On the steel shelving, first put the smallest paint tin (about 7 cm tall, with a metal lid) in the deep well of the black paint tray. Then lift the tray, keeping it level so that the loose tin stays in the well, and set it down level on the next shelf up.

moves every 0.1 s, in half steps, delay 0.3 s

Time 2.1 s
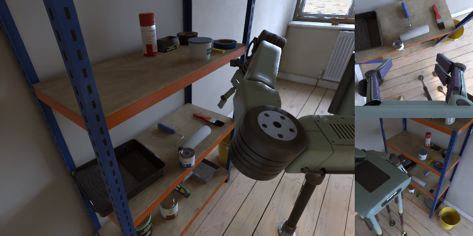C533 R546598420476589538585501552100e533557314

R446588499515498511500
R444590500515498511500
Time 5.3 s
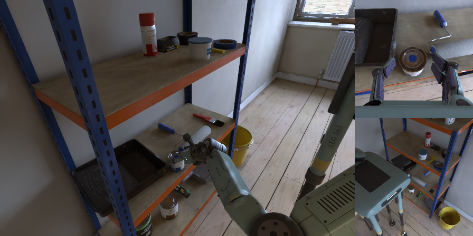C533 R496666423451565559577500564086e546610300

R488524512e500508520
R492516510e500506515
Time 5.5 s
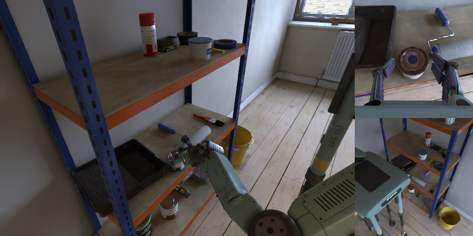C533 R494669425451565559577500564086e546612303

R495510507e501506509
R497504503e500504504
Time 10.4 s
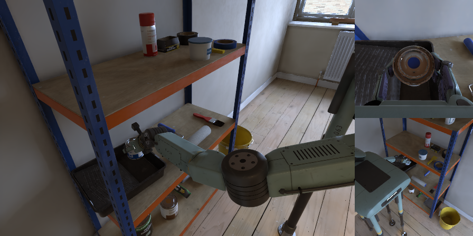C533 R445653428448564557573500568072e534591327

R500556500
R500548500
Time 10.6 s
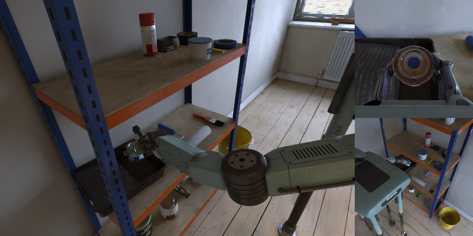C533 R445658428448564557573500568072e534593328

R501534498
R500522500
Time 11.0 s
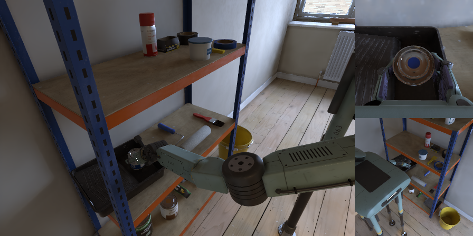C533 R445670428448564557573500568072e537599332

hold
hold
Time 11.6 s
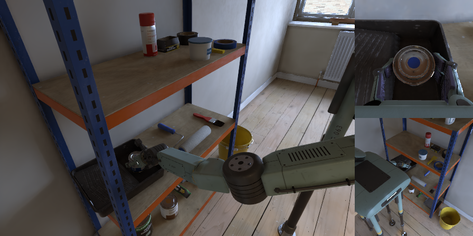C533 R445674428448564556573500568083e538601335

hold
R503492499
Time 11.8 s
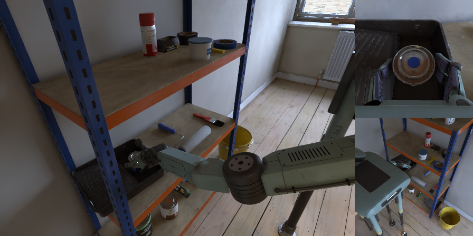C533 R445674428448564556573500568092e538601335

R507480494
R510462487
R513450484
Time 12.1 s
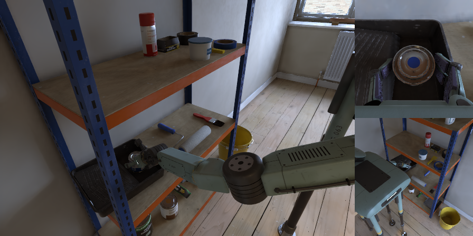C533 R445674428448564556573500568092e538601335

R521442485499502502500
R528444490497502503460
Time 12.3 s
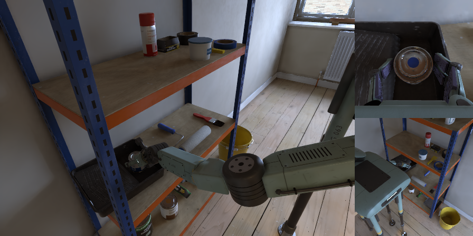C533 R446671427448565556573500568092e537600332

R530456500494500504460
R534472512491500505460
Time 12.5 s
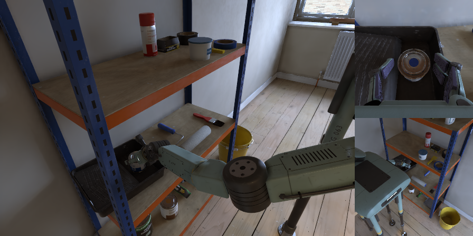C533 R448665425448564556573500568092e536597327

R536488524490500509460
R537498531486500512460
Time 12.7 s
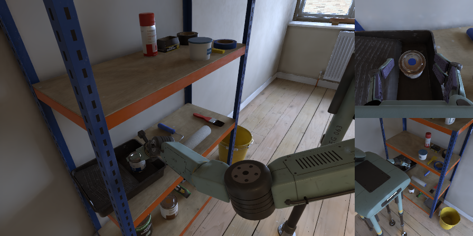C533 R451659424447564555574503567092e535595321

R540506534486500512460
R540506534486500512465e500504526
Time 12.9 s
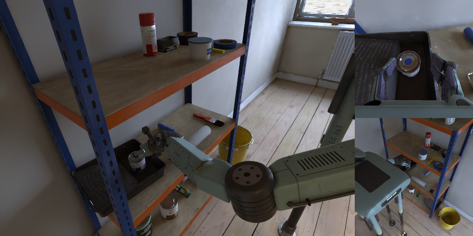C533 R455657426446565553574507567078e535594319

R533504529489500511500
R528502527490500509500
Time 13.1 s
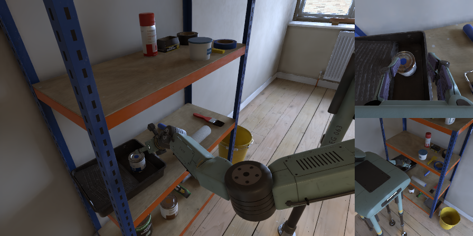C533 R459657429443565550573514567061e535595321

R520504519491498505500
R512502512
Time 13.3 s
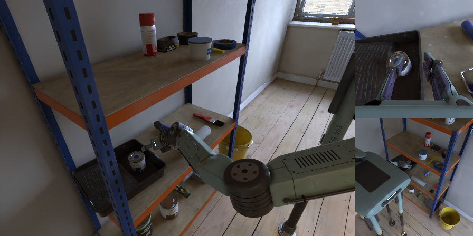C533 R463658433440565547572520566043e535596323

R507500505499500502500
hold
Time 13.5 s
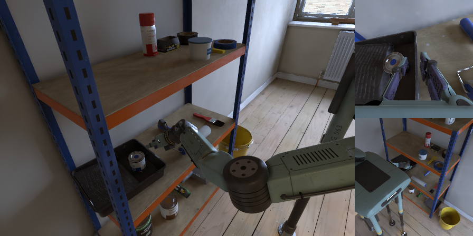C533 R466658435438565544572524565030e535596326

hold
R500500500
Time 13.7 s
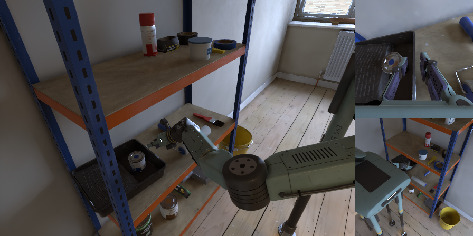C533 R467658436437565543571525566030e535596327

hold
R497504501
R495510502
R490518504
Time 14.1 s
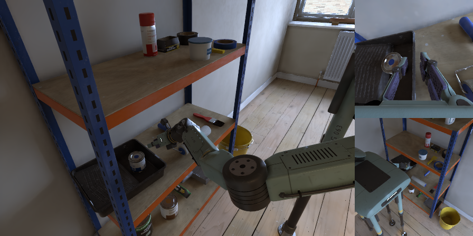C533 R467658436437564543571526566030e535596327

R482526506
R479534509
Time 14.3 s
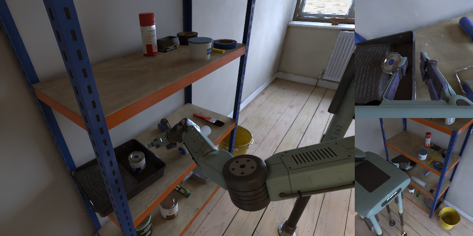C533 R467658436437564543571526566030e536596327

R479538509
R477540508
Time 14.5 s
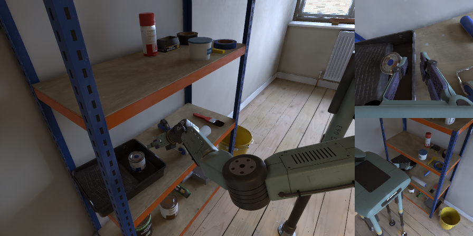C533 R466660437437564543571526566030e536597329

R479540509
R482536507
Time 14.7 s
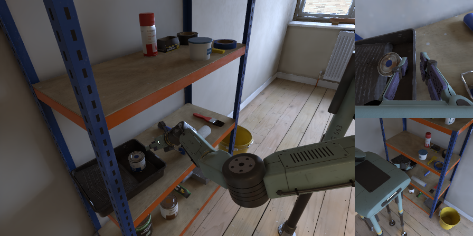C533 R463664438437564543571526566030e536599331

R484528506
R488520504
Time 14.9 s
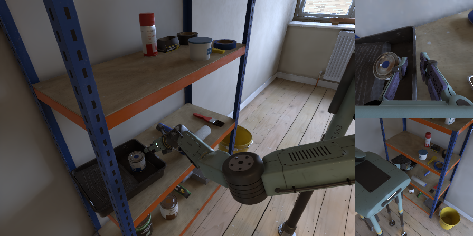C533 R461668438437564543571526566030e537601335

R493512501
R497504501
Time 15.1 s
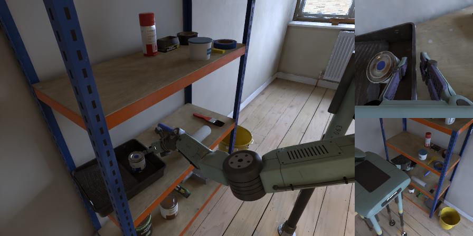C533 R459671439437565543571525566030e538602338

hold
hold
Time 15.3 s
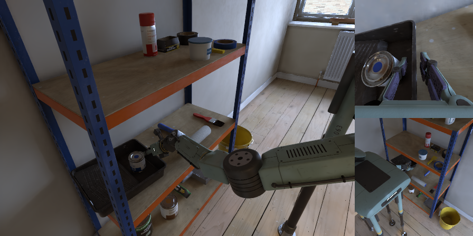C533 R457674440437564543571526566030e539603340

R500500500500500500470
hold
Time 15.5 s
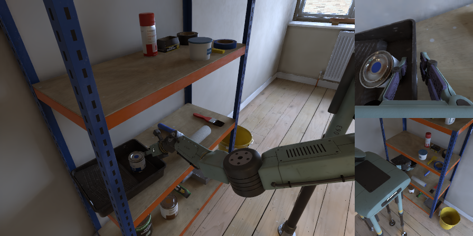C533 R457675440437564543571526566030e539603341

hold
hold
hold
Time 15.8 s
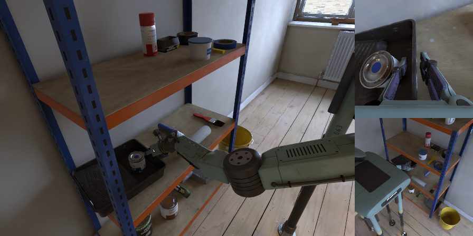C533 R457675440437564543571526566030e539603341

hold
hold
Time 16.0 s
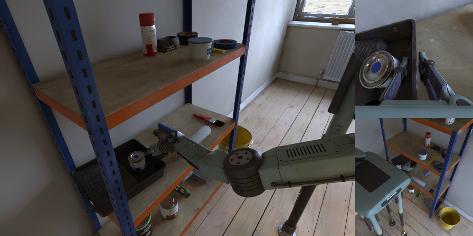C533 R457675440437564543571526566023e539603341

hold
hold
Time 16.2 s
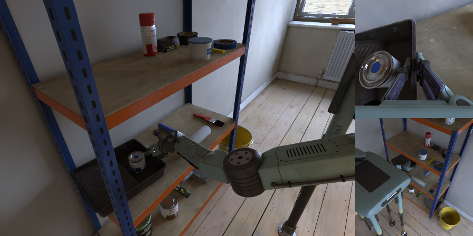C533 R457675440437564543571526565009e539603341

hold
R498494499
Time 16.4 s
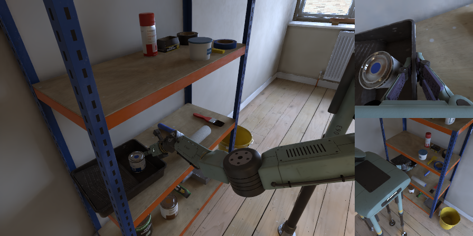C533 R457675440437565544571525565008e539603341

R498488499
R500476500
R500466500e488476493
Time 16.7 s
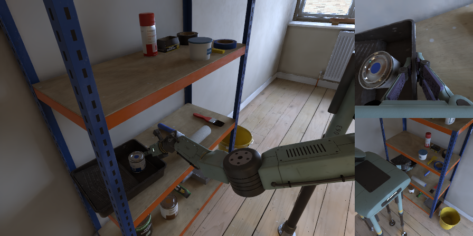C533 R457675440437565544571525565008e539603341

R500462500497500503500e488474493
R500462500
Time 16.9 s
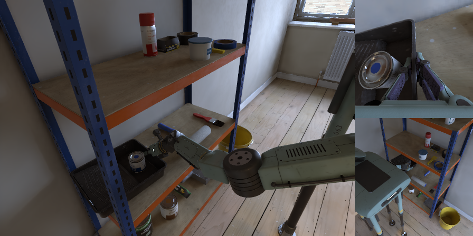C533 R457674440438565544571524566008e539603341

R502470501
R498478499
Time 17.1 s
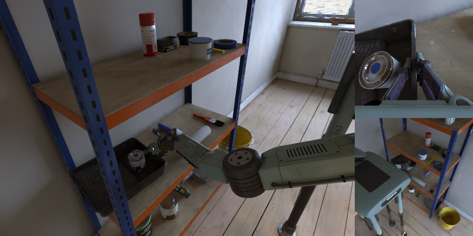C533 R457671440438565544571524566008e538601339

hold
R500496500
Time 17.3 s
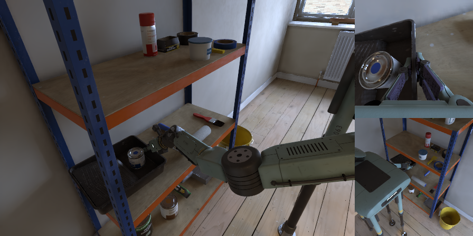C533 R457668440438565543571524566008e537599338

R500498500497500503500
hold
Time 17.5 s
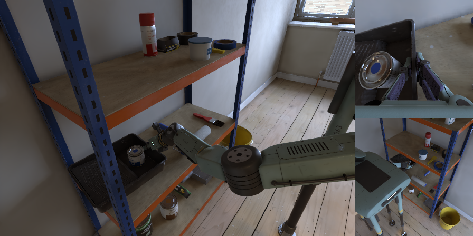C533 R457665440437565543571524566008e537598338

R502496501496500505500
R507490503
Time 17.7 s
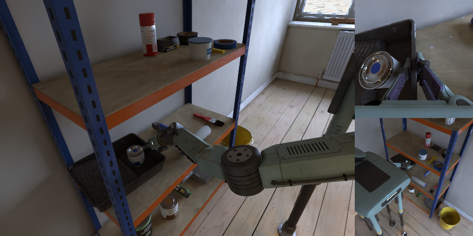C533 R457665440437565544571524566008e537598338

R518482508497502503500
R532466516497504501500
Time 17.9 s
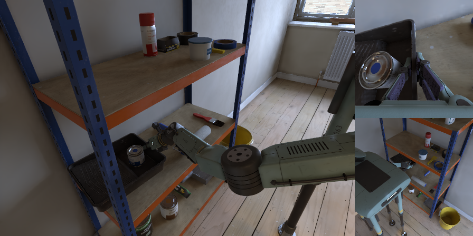C533 R457665440437565543571525566008e537598338

R548452525497506501500
R561440530497508501500
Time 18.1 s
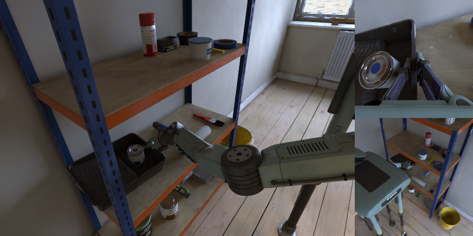C533 R458665440437564543571526566008e537598338

R570434529497510503500
R578430526497512503500e490466483
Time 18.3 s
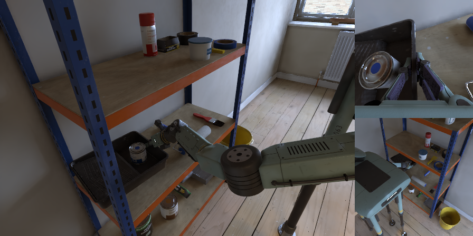C533 R461662442437565543572526565008e536596337

R582430521497512501500e490460478
R583436509497512501500e490464476
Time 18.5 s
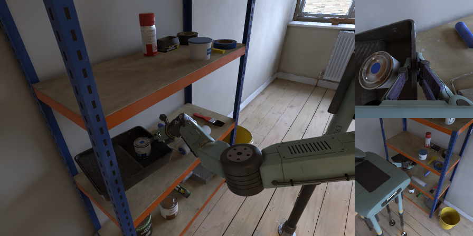C533 R467656445439565545573526563008e535594335

R583438498499510502500e493470471
R587440484499506502500e495474461
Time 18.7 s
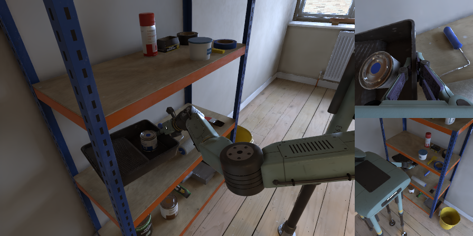C533 R476648448440565547576527560008e534591333

R588444472e496476464
R585450462497496501500e497478466
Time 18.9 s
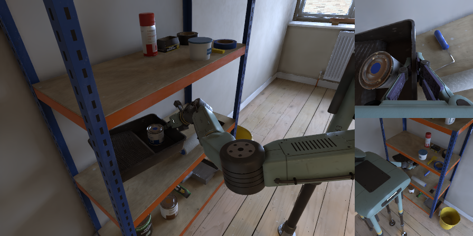C533 R484642449442565549578527557008e533587331

R584452455497492501500e498480469
R580452449498490504500e499482471
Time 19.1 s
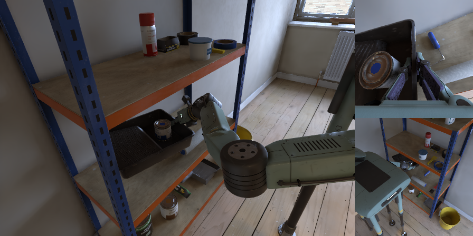C533 R491637448443565550579526555008e533585327

R575452445498488504500e499478478
R577450441497486501500e498480480
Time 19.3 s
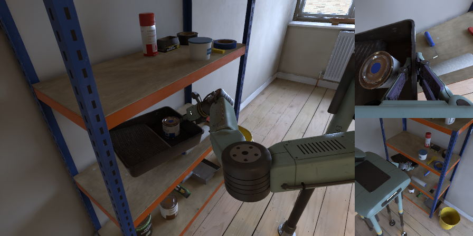C533 R503630443443565550578526556008e532583323

R575448440497486501500e497478486
R570446441497486501500e497472492
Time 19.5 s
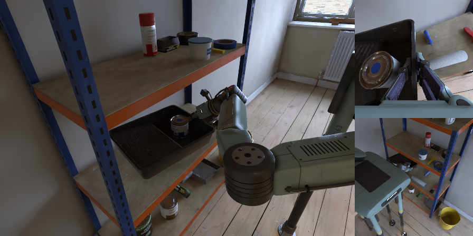C533 R511625438441565548576526559008e532581320

R566440441497484501500e496470500
R561434443497484501500e496462505
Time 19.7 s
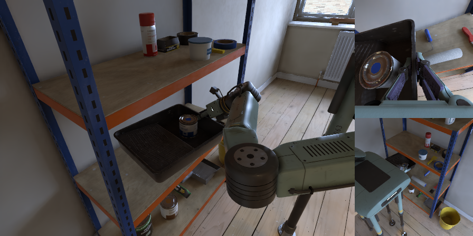C533 R520620432438565544573526563008e532579318

R558426444497486503500e497422507
R551418450497488503500e501372503
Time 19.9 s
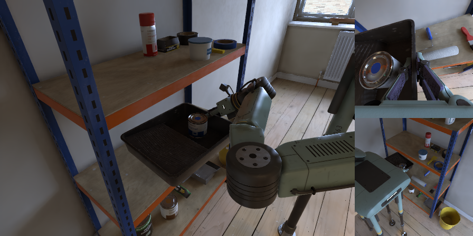C533 R527614425436565541570526567008e532577316

R545414456497488503500e513354501
R533404462497490503500e527348492
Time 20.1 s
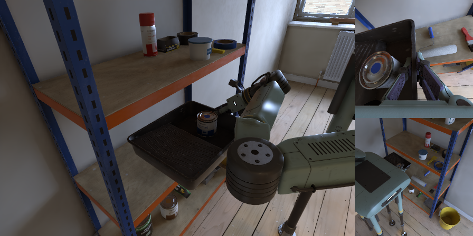C533 R534608419434565538565525571008e532574317

R526406470495492502500e527392487
R515400480496494500500e522428490
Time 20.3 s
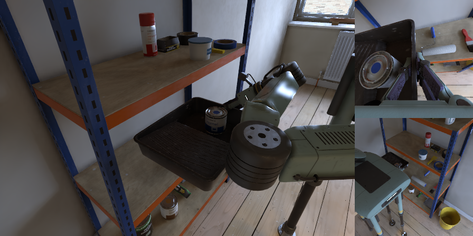C533 R540600413432565535562525574008e532562317

R505396489497494501500
R487392499
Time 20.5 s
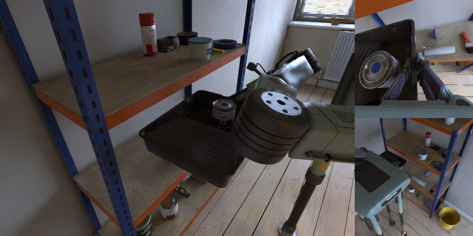C533 R543590409431565532559526577008e534546316

R476398510
R461404521
